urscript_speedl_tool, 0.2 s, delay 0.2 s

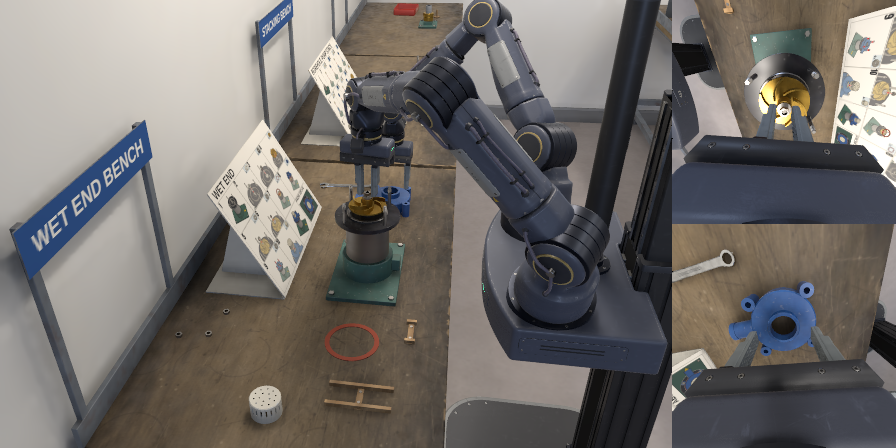R 128 808 1543, 0 100 0, 96 0 -28, 76. L 50 659 1228, 0 100 0, -94 1 35, 21. Base. Camera 888, -2 52 85, 100 3 0

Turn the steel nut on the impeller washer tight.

speedl(in_tool([0.000, 0.000, 0.000, 0.00, 0.00, 0.00]), a=5) # right
rq_move(79) # right
speedl(in_tool([0.002, -0.001, 0.004, 0.00, -0.01, -2.19]), a=5) # left
rq_move(206) # left
set_base([0.000, 0.000, 0.00])
